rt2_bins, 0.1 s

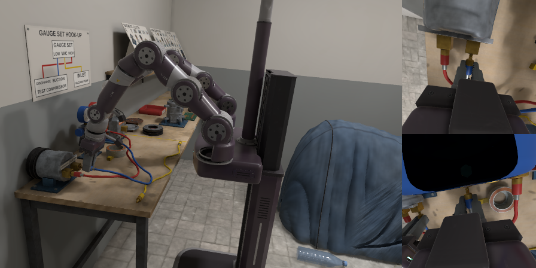R 583 19 919, 29 0 -96, 0 -100 0, 17. L 529 199 867, 23 0 -97, -1 -100 0, 17. Base. Camera 27 1092 1347, 9 -94 -32, -99 -13 8

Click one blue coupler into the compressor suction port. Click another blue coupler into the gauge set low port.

0 131 128 128 128 128 128 255 131 128 128 128 128 128 255 128 128 128
